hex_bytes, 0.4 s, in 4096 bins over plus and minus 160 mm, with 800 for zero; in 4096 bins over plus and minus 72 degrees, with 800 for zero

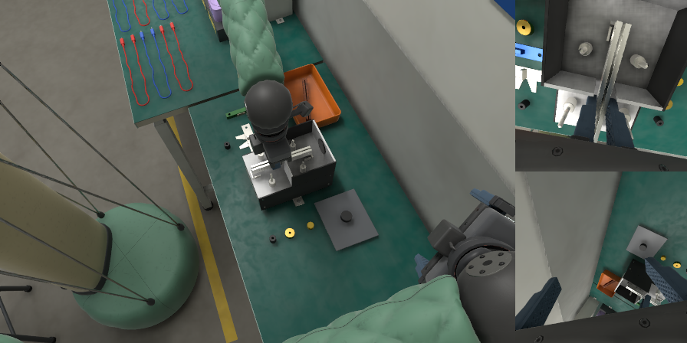R 224 507 160, 18 80 57, -58 56 -60, 110. L -31 728 410, 0 100 0, 33 0 -94, 13. Base. Camera 836, -8 88 46, 100 10 0

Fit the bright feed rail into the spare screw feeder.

7FA7FE7FE8008008000007FE7FB811800800800FEE800800800
